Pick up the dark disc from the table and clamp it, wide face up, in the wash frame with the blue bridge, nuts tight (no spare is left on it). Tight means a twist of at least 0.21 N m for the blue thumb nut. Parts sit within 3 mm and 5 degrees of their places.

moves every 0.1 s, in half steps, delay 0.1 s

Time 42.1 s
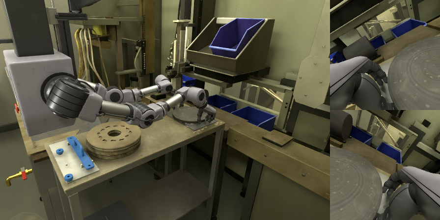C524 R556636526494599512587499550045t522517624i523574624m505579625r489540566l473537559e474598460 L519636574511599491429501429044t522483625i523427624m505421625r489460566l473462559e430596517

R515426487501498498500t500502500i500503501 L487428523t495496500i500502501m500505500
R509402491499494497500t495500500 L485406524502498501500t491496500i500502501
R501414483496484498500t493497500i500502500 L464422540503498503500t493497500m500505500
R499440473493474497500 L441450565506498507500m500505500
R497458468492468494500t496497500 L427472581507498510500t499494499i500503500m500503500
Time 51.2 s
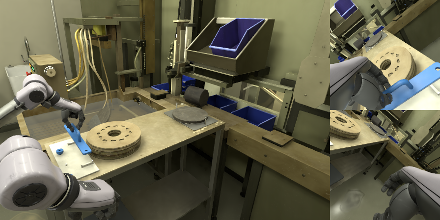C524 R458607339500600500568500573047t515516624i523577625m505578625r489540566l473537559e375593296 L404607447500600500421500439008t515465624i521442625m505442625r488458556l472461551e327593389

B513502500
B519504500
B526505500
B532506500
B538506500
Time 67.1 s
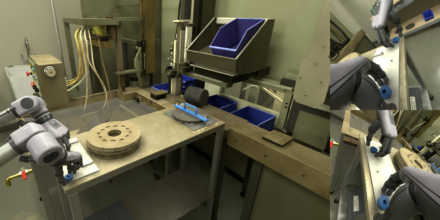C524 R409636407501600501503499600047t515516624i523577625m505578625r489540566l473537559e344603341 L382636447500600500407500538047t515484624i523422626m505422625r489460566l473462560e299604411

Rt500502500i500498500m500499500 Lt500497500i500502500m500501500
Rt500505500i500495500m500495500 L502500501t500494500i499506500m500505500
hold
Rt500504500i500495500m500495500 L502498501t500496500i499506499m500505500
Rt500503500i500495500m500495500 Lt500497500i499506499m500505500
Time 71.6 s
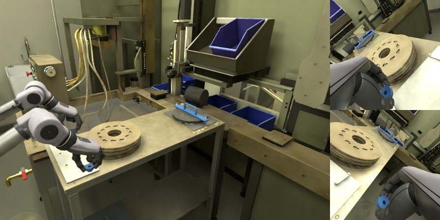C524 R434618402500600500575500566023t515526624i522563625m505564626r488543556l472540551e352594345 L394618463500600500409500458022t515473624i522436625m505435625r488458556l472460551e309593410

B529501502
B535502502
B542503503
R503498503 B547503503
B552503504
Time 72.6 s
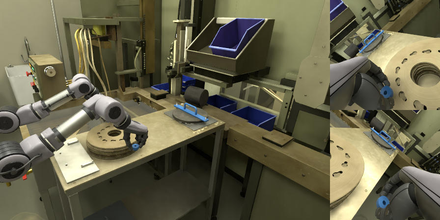C524 R474618438500600500574499568023t515526624i522563625m505564626r488543556l472540551e393594379 L433618498500600500410500456022t515473624i522436625m505435625r488458556l472460551e349593443

B572504504
B574504505
B573504505
B573505505
B573505505
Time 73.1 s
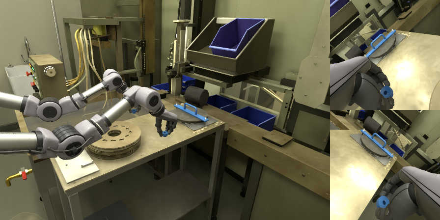C524 R504618466500600500572500569023t515526624i522563625m505564626r488543556l472540551e424594405 L462618525500600500411500454022t515473624i522436625m505435625r488458556l472460551e379593468

B572504505
B572504504
B568504504
B566504504
B563504504
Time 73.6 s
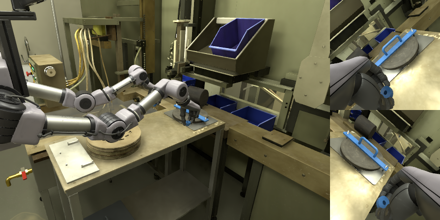C524 R532618493500600500571499570023t515526624i522563625m505564626r488543556l472540551e452594431 L488618551500600500412500453022t515473624i522436625m505435625r488458556l472460551e406593493

B560504504
B554503504
B549503503
B544502503
B539502502
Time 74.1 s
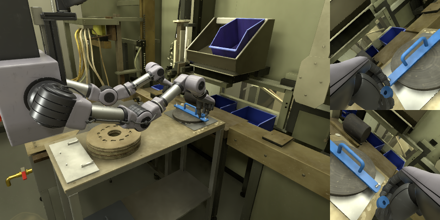C524 R552618513500600500570499571023t515526624i522563625m505564626r488543556l472540551e474594450 L508618571500600500412500452022t515473624i522436625m505435625r488458556l472460551e427593512

B534502502
B527502502
B520501502
B514501501
hold
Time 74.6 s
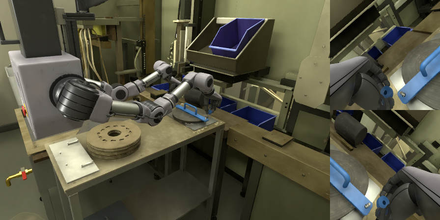C524 R562618523500600500570500572023t515526624i522563625m505564626r488543556l472540551e484594460 L517618581500600500413500451022t515473624i522436625m505435625r488458556l472460551e437593521

hold
hold
hold
hold
Lt500487497i500506499m500508497r500499500l500499500
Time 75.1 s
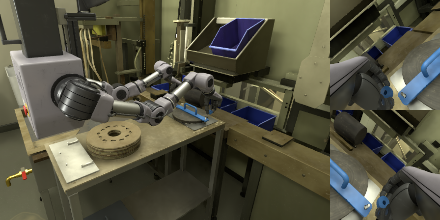C524 R562618523500600501570499571023t515526624i522563625m505564626r488543556l472540551e484594460 L517618581500600500413500451022t515473624i522436625m505435625r488458556l472460551e437593521

hold
hold
hold
R490506507 L506506487
R480514510 L509514476
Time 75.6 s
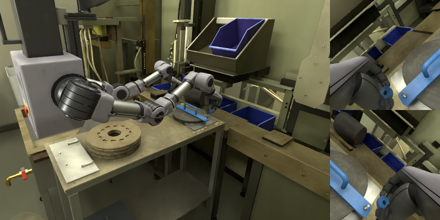C524 R561618524500600501570499571023t515526624i522563625m505564626r488543556l472540551e483595460 L518618580500600500413500451022t514473624i522436625m505435625r488457556l472460551e437594520

R477518511 L509518471
R481516509 L507516475
R489512506 L507512485
R497510503 L502510496
R499512502 L500510500
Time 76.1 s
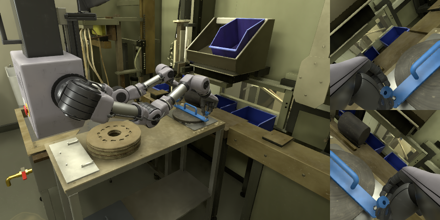C524 R557622526500600501570499571023t515526624i522563625m505564626r488543556l472540551e480597461 L519622575500600500413500451022t514473624i522436625m505435625r488457556l472460551e437596517

R500510500 L500510500t502486496
R501510498 L500510500
R501510498 L500510500
R500506500
hold
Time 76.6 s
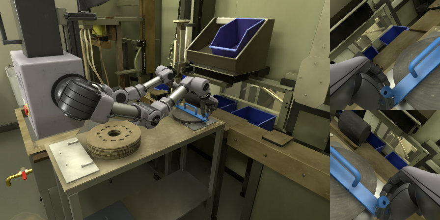C524 R557625525500600500570500571023t515526624i522563625m505564626r488543556l472540551e479598460 L519625575500600500413500451022t515473624i522436625m505435625r488457556l472460551e437597516

hold
hold
R500502500500496500500t501516496m500492497 L500502500500496500500t502485496i500507498
R501506498500492500500t501517495m500491496 L499506502500492500500t502484496m500509497
R501508498500490500500t501518495 L499508502500490500500
R501508498500490500500 L499508502500490500500
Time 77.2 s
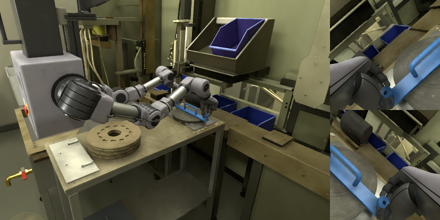C524 R557626525500600500567500574022t515526624i522563625m505564625r488543556l472540551e480599460 L519626575500600500415500448022t515473624i522436625m505435625r488457556l472460551e437597516

R503506499500490500500 L499506502500490500500
R503506499500498500500 L497506501500498500500
R503504499500538500500 L497504501500536500500
R503502499500572500500t501513497i500494498m500494498 L497504503500570500500t500488497i500506498m500507497
R500502500498554499500t500505499i500498499m500498499 L498502504500552500500t500496499i500502499m500502499
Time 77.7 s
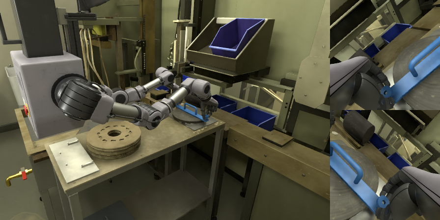C524 R557627525500600501576500565022t515526624i522563626m505563625r488543556l472540551e478599462 L519627575500600500409500459022t516473624i522436625m505436625r488457556l472460551e436597519

R500502500499516497500t500499500i500501500m500501500 L499502502501516498500t499500500i500499500m500499500
R499502497508494488500m500501500 L498502499510494487500t499500500
R497502497516484479500i500501500m500501500 L495502497517484477500t499500500i500499500m500498500
R495502496511458481500t500501500i500501500m500502500 L495504497509456480500t499499499i500499500
R499500497499430488500t500498500i500503500m500504500 L500502500497424488500t499502499i500497500m500497500
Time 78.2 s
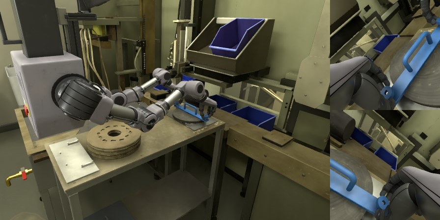C524 R557627525509599507579488560026t515524624i522565626m505565625r488543556l472540551e473606459 L519627575510599508407512464027t516476624i522434625m505434625r488457556l472460551e433605513

R503496499491414491500t500496500i500504500m500504500 L504498502491406491500t500503500i500497500m500496500
R502496501491410491500t500497500i500504500 L502498501490402493500t500502500i500497500m500497500
R500498500493410492500t500500499i500504500m500502500r500499504l500499503 L502498501490402493500i500497500m500498500r500501503l500501502
R498498499492416494500t500504500i500497500m500498500r500497511l501498509 L502496501493408492500t499499500i500502500m500502500r500503510l501503508
R500494500496452498500t500506500i499494500m500495500 L503494499498448495500t499496501i500505500m500505500
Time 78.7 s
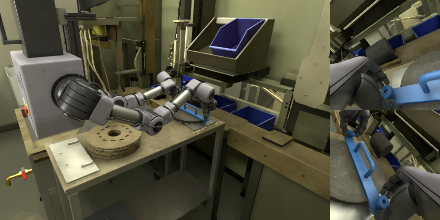C524 R557627525512599508514490599034t515522624i523570626m505570625r488542558l473539553e487598454 L519627576511599507466511407033t516478624i523430625m505430625r488458558l472460552e439599507

R500496500500488500500r500499506 L500498500500486500500
Rt499500500i499494500m500495500 L496502500499502502500t500495500i499506500m500505500r500500502l500500502
Rt500499500i500498499m500495500 Lt500500499i499505500m500505500
Rt500501500i500497499m500499500 Lt500495499i500502499m500502499
Rt501509499i500495499m500499499r500500499l500500499 Lt501488497i500504498m500503498r500500498l500500498
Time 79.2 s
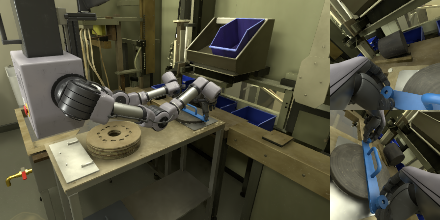C524 R557627525512599509502491600026t515524625i522565626m505563626r489540566l473538560e489597454 L519626576511599508479511403025t515476625i522436626m505436626r489460566l473463559e440598507

Rt501516497i499491498m500496498r500500497l500500497 Lt501481495i500506497m500506497r500500497
Rt502519495i499489497m500493497 L500500500t501481495i499508498m500507497r500500497l500500497
Rt502517495i499488496r500500497l500500497 Li499509498m500508497r500500497
Rt502518495i499486496m500491497r500500497l500500498 Lr500500497l500500498
Rr500500497l500500498 Lr500500497l500500498
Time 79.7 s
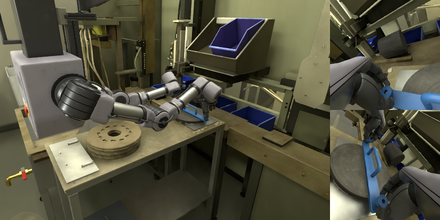C524 R557627525511599509502491600022t515527624i522565626m505563625r489540563l473538556e489597453 L519627575511599508479510403022t515473624i522436625m505435625r489460562l473463556e440598507

Rr500500497l500500498 Lr500500497l500500498
Rt501513497i499490498m500494498r500501497l500501498
Rr500501497l500501498 Lr500499498l500499498
R500500500503526503500i499490497l500501498 L500500500504524502500
R500500500507568508500t501514496r500501498l500501498 L500502500508568506500
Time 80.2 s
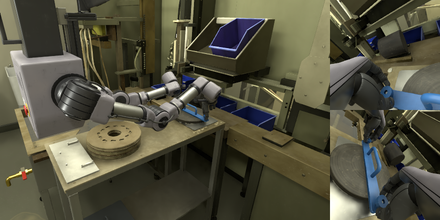C524 R557627525511599509504491600022t515527625i522565627m505563626r488541558l473539553e487599454 L519627575511599508477510403022t515473624i522436625m505435625r488459558l473462553e439599506

R500502500511598510500t502516495i499488496m500493497 L497502501512600508500r500499499l500499498
R500502500512608508500r500501499l500501499 L497500501512608508500
R500500500512610508500t502518495i499487496m500492496r500502499 L499500502512608508500
R501500503512612508500 L499500502514612509500t500483495r500499499l500499499
R501500503511610510500m500492497 L499500502514612509500
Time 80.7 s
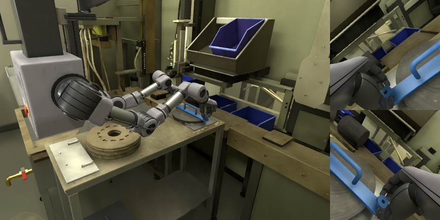C524 R557627525510599509582487556022t514527624i522565626m505563625r488543556l472540551e471606461 L519627575511599508410513459022t515473624i522436625m505435625r488458557l472461551e432605515

R501500503509608509500 L500500504511610510500
R501500503506584505500t502509498i499494498m500496499 L500498504508586506500t500491498i500504498m500504498
R501500503503536499500t501500500i500501500m500499500 L500498504502538501500t501500500i500499500m500499500
R500500500497480497500t501500500m500501500 L502500501497480497500t499500500
R499502502491430496500i500502500 L502500501492430494500t499501500m500499500
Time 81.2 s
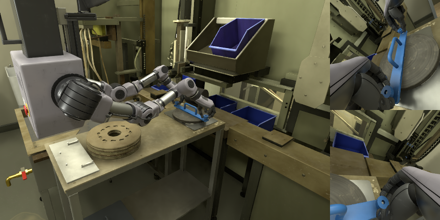C524 R558627525511599509599489496024t513524624i522565626m505563625r488543555l472540551e470600465 L519627575511599509403509523025t517474624i522434625m505434625r488457556l472460550e432597526

R500502500488400492500t501500500m500501500 L501502498488402492500i500499500m500499500
R501500498489390490500i500502500m500501500 L501502498487390490500t500501500m500498500
R501498498489392490500t500496499i500505500m500505499 L503500499489390490500t500504500i500497500m500496500
R500498500489388490500i501505500m500506500r500498504l500499504 L503498499489388490500
R500498500489386490500t500501500i499493499m500496500r501497511l501498509 L504498500489388490500t500495500i500505500m500505500r500503510l501502509
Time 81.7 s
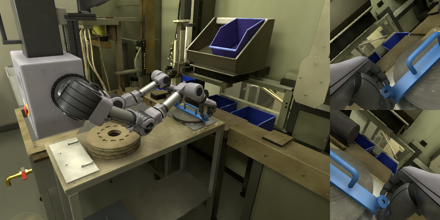C524 R557627525511599507564487576031t514522624i522569626m505567625r488543556l472540551e477606457 L519627576511599507423513437031t515477624i522431626m505431625r488457556l472460550e434605509

R500498500488388492500t501500500i499493499m500496500 L504500500488388492500t500494500m500505500
R500498500494418495500i499493499m500495500 L503498499494418495500t500494500i499507500m500505500
Rt501503500i500497499m500499500l500500501 Lt500497499i500503499m500501499
R497502497502520505500t501510499i500494499m500497499r500500498l500500498 L498502499503520503500t502489497i500504498m500504498r500499499l500500499
R496502498507570510500t501516497i499491498m500495498r500500497 L496502498507570508500t502483495i500507497m500507497r500500497l500500497
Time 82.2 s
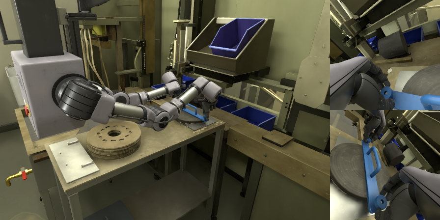C524 R558627525512599509503491600027t515523624i522566626m505564625r489540566l473538560e487599454 L519627576511599508478511403024t515475625i522436626m505434625r489460566l473462559e439599506

R498502499511598510500t501515496i499490497m500494497r500500497l500500497 L496500500511598510500t501486497i500506498m500506498r500500497
R497502501514608509500t502516496i499488497m500492497r500500497 L497500501514608509500t500486496i499507498m500507497r500500497l500500498
R499502502511612510500r500500497l500500498 L497500501514610509500t500485496i499509498m500508497r500500497l500500498
R499502502511612510500r500500497l500500498 L499500502512612508500t500483496r500500497l500500498
R500502504512610508500i499488496r500500497l500500498 L498500504512612508500r500500497l500500498
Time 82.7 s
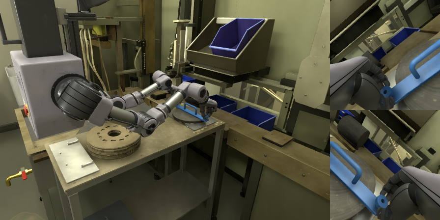C524 R558627524510599508581487557022t514527624i522565626m505562624r489540561l473538556e472606460 L519627575510599509410513459022t516473624i522436625m505435625r489460561l473462555e432605515

R500502504512612508500 L498498504512612508500r500499497l500499498
R500500504508584506500t502508498i500494498m500497499 L500498504508586506500t500491498i500504499m500504499r500500499l500500499
Rt501500500i500501500m500501500r500500502l500500501 L500498504504538502500t500500499i500501500m500500499r500500502l500500501
R500502504497482497500r500500502 L501500503497482497500t499500500i500499500m500499500
R498502504492430494500t501501500i500502501m500501500 L502502501492430494500t499500500m500498500
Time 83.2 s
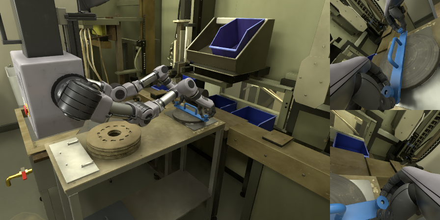C524 R558627525511599509599490495024t513524624i522565626m505563624r489540560l473538555e470600465 L519627575511599509403509524024t517475624i522435626m505435625r489460559l473462554e432597526

R498502499488400492500t501501500m500501500 L500502500488400492500t499500500
R501500498489392490500t501500500i500502500m500501500 L501500498486392491500t500501499i500500499m500498500
R500498500489390490500t500497500i500504500m500503500 L503500499489390490500t500503499i500497499m500496500
R499498502489390490500 L502498501489388490500m500497500
R500498500489390490500t501501500i499492499m500497500r500500506l500500504 L503500499489388490500t499496500i500499500m500504500r500500506l500501505
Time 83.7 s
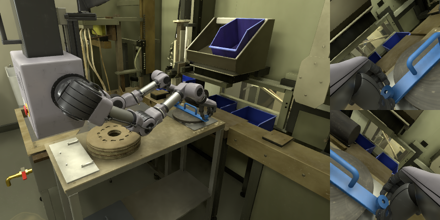C524 R557627525511599508563487577030t514523624i522569626m505566625r489540561l473538555e477606457 L519627576511599508424514437030t516477624i522432625m505431625r489460560l473462555e434605508

R501500498489390490500t501501500i499491499 L503500499490390493500t499496500i500499500m500505500
R503498499492414494500i499491499r500500504 L503498499494416495500i500499500m500505500
R501498498496462498500t501504500i500496499m500500499l500500501 Lt500501500m500501500
R497500497499496502500t501510498i499493498m500498499r500500498l500500499 L498502499500496500500t501494499i500503500m500503499r500500499l500500499
Rt501517496i499490496m500495498r500500497l500500497 Lt502487497i499506499m500505497r500500497l500500497
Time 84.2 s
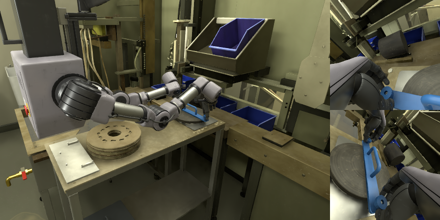C524 R558627525512599509501491600025t515524624i522564626m505563624r489540566l473538559e489597454 L519627576512599509480511403028t515476624i522431625m505435626r489460566l473463560e440598506

Rt502516496i499489496m500494498r500500497 Lt502483496i499508498m500507497
Rt503516496i499487496m500492497r500500497l500500498 Lt501485496m500507497r500500497l500500497
Rr500500497l500500498 Lm500508497r500500497
R501500498503526503500r500500497l500500498 L500500500503524503500t501488497i500504499l500500498
R501502498507568508500m500493498r500500497l500500498 L500500500507566508500t501490498i500503500m500506498r500500497l500500498
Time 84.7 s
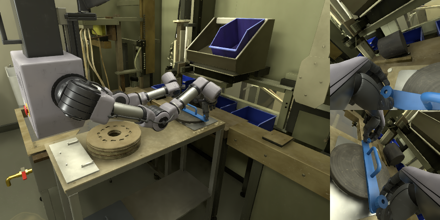C524 R558627525512599509504491599022t514526624i522564626m505562624r489540561l473538555e487599454 L519627575511599508477511403022t515472624i522435624m505435625r489460561l473463555e439599506

R498502499511598510500t502513497i499488497m500496499r500501497l500501498 L497500501511598510500l500499498
R497502501511610510500t502515496i499487496m500495498r500501497l500501498 L499500502512610508500t501488497i500504499m500507498r500499497l500499498
R497502501511612510500t503516496m500494497l500501498 L499500502512612508500t500486496i500505498m500508497l500499498
R499502502511610510500r500501498l500501498 L500500500512610508500t500485496r500499498
R501500503511610510500m500494498 L500500500512610508500r500499498l500499499
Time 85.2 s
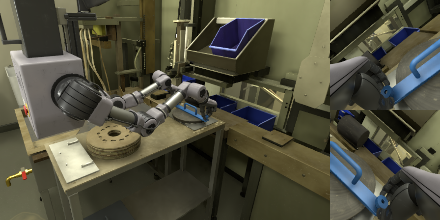C524 R558627525510599509581486557022t513527624i522564626m505562624r488541557l473539552e471606460 L519627575510599508410513459022t516473624i522435624m505435625r488459558l473462552e432605515

R500500504511612510500 L499500502512612508500i500505499
R500500504509586504500t502508498i499493498m500497499 L501498503508586506500t500493499i500502500m500504499r500499500
Rt501500500i500501500m500501500r500499501l500500501 L502498501502538501500t500501500i500500501m500501500r500501501l500501500
R501500503497482497500 L502500501497482497500i500499500m500499500
R498502504492430494500t501501500i500502500m500501500 L500502500492430494500
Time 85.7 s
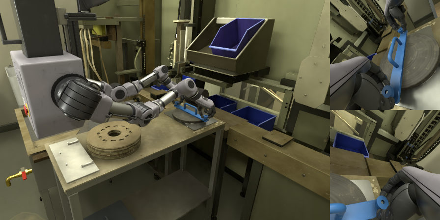C524 R558627525511599509599489495024t512524624i522564626m505563624r488542556l472540552e470600465 L519627575511599509403509524025t516475624i522434625m505435625r488458557l473461552e432597526

R497502501488400492500t501501500i500502500m500501500 L501502498488400492500t500500499i500499500m500498500
R499500497487392490500t501500500i500502500 L502502496487390490500i500499500m500498500
R501498498487390490500t500496500i500504500m500503500 L503500499487388490500t500501500m500498500
R500498500489388490500 L502500501489388490500
R502498501489388490500t501505500i499492499m500502501r500499510l501498507 L503500499488388492500t499502501i500502501m500504500r500501509l500501508
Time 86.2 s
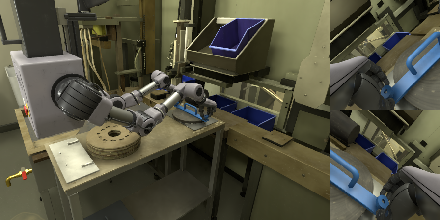C524 R557627525511599508563487576030t514522624i522569626m505566624r488541557l472540552e477606457 L519627576512599507423514437028t516476624i522432625m505432625r488459557l473462552e434605509

R503498499488390492500t501506500i499492499m500502501 L503498499488388492500i500503501m500505500
R501498498492416494500t501506500i499492499 L502498501494414495500i500504500m500505500
Rt501503500i500496499m500499500r500500502 L502498501i499506499m500500499
R499502497502520505500t501510498i499493498m500495499r500500498l500500499 L499502497503520503500i499506500
R498502499507570510500t501515496i499490497m500493498r500500497l500500497 L497502497507572508500i500502500
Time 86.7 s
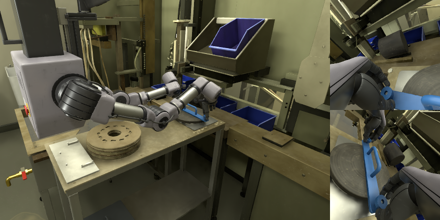C524 R558627525512599509503491600026t515525625i522565626m505568625r489540566l473538559e487599454 L519627576511599508478511403027t515477624i522437625m505435625r489460566l473463559e439599506

R498502499511600510500t501509498i499492498m500497499r500500497 L496502498511600510500t500493499i500502499m500505499r500500499l500500499
R497500501512610508500t502510497i499491497m500499499r500500497l500500498 L496502498514608509500t501486497i500506497m500508498r500500497l500500498
R499500502512610508500t503511497i499490497m500498499r500500497l500500498 L498500499512610508500t502482496i499509497m500510497l500500497
R499500502512610508500t503513497i499489497m500497499r500500497l500500498 L498500499512612508500t501485496i499510497r500500497
R501500503511610510500t504515496i499488496m500497499r500500497l500500498 L500500500511612510500t501485496m500509497r500500497l500500498
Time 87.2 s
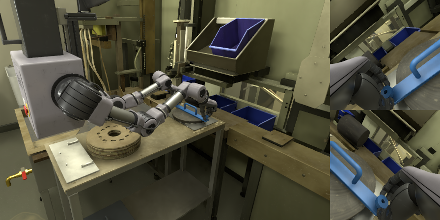C524 R557627524510599509581486557023t513527624i522565626m505564624r489540561l473538555e471606460 L519627575510599509410513459022t515473624i522436625m505436625r489460563l473463557e432605515

R500500504511612510500t504516496m500497499r500501497l500501498 L500500500511614510500l500500498
R500498504509584504500t502508498i500494498m500499499r500500499l500500499 L500498500508584506500t500492499i500505499m500505499r500500499l500500499
R501498503503536499500t501500500i500501500m500501500r500500502l500500501 L497498501502536501500t500499500i500499500m500499500r500500502l500500501
R501500503497480497500t501500500 L500500500496482498500t499500500
R501500503492430494500t501500500i500502500m500501500 L500500500492430494500i500499500m500499500
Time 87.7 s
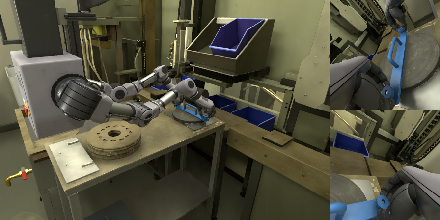C524 R557627525511599509599489496025t512525624i522565626m505564623r489540560l473538554e470600465 L519627575511599509403509523024t516475624i522435625m505436626r489460562l473463556e432597526

R500500500488402492500t501500500m500501500 L501502498489400490500t500500499i500499500m500499500
R499500497487392490500i500502500m500502500 L501502498487390490500t501501500m500498500
R501500498487390490500t500498499i500503500m500504500 L502500501488390492500t501503500i500497500m500497500
R500500500489388490500t500498500m500503500 L502498501489390490500t500502500m500497499
R502496501489388490500t502504501i499494500m500499502r500500505l500500505 L503498499489388490500t500496500i500505500m500505500r500500503l500500503
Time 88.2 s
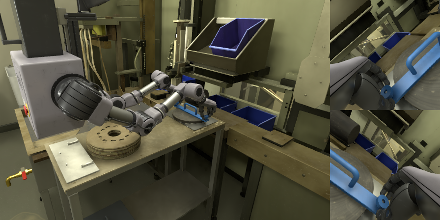C524 R557627525511599508563487577030t513523624i522568626m505568624r489540561l473538554e477606456 L519627576511599507424513436030t516477624i522432626m505432626r489460563l473463556e434605508

R501498498488390492500t502504501i499494500 L503500499490392493500m500505500
R500498500492416494500t502505500i499493499m500497501r500500504l500500504 L502498501494418495500t500495500i499506499m500505500
R501498498498462499500t501501500i500498499m500495500 Lt500499500i500503499m500502499
R497500497501496503500m500495500 L498500499502494501500t501492498i500504499m500504498l500500499
Rm500495500 Lt502486496i499507498m500507497r500500497l500500498
